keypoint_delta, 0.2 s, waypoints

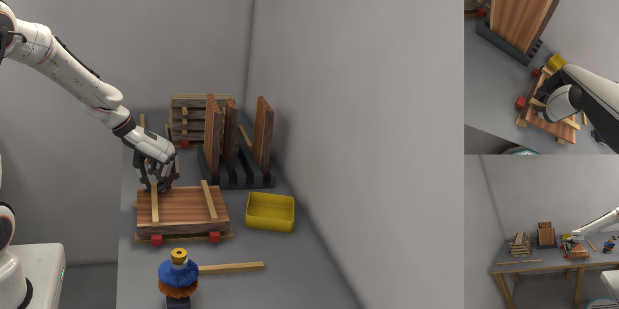R -170 663 1123, -1 100 -1, 99 1 15, 14, tips 20 45 178, 34 80 179, 9 81 178, -14 61 79, -31 60 72. Base. Camera 741, 3 44 90, 100 -8 0

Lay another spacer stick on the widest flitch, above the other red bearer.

R500500500496500499505500501t500499500i500502500m500502500r500500500l501500500 B500500500
